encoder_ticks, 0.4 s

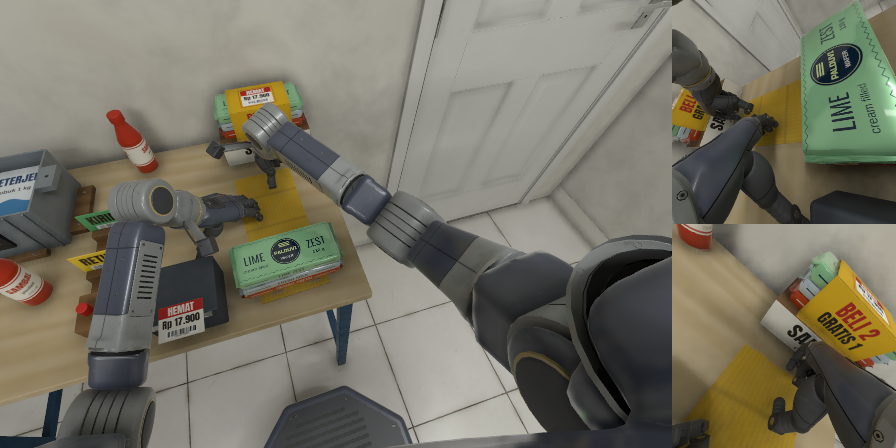R joints -4 56 -38 43 15 -65 31, 671 -33 12, -11 -1 -99, 99 2 -11, 28, tips 17 18 106, 16 79 111, 6 43 75, -10 40 66, -21 38 60. L joints 13 30 -31 85 31 -83 -40, 519 79 18, 3 13 -99, -51 85 10, 96, tips 15 29 113, 21 -122 114, 4 -122 116, -13 -123 111, -29 -118 91. Torso joints 584. Base. Head -18 56. Camera 102 -22 613, 53 -17 -83, -31 -95 0
1999,2688,1611,2534,2223,1310,2400,28,17,18,106,16,79,111,6,43,75,-10,40,66,-21,38,60,2200,2385,1701,3016,2406,1106,1594,96,15,29,113,21,-122,114,4,-122,116,-13,-123,111,-29,-118,91,584,0,0,2048,1844,2683

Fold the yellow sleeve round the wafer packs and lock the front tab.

1991,2697,1615,2505,2227,1328,2396,21,17,24,105,16,73,108,6,43,73,-10,40,64,-21,39,59,2200,2384,1701,3016,2406,1106,1594,96,15,28,113,21,-122,114,4,-122,115,-13,-124,110,-29,-119,90,584,0,0,2048,1845,2682
